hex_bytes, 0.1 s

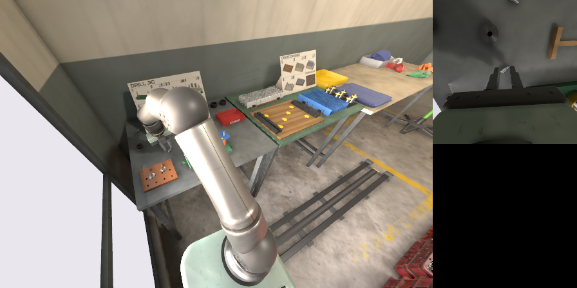R -262 562 525, 8 99 14, 86 -14 50, 22. Base. Head -22 46. Camera 599, 0 72 69, 100 0 0

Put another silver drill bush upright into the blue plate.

7F98037F679F857989CD1800800800800800
